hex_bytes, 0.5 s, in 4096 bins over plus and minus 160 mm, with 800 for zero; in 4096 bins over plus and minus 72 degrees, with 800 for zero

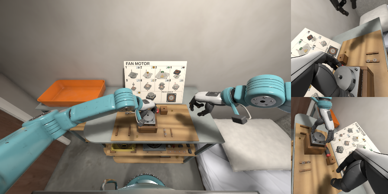R 234 374 257, 0 100 0, -65 0 76, 9, tips 15 29 124, 15 64 125, 7 43 74. L 12 453 284, 0 100 -1, -71 0 -70, 75, tips 15 -2 124, 24 -92 126, 6 -92 125. Base. Head 0 47. Camera 575, 0 73 68, 100 0 0

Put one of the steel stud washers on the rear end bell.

800800800800800800E7A800800800800800800800800800800805638800800800390800800800800800800800800800800800800800800
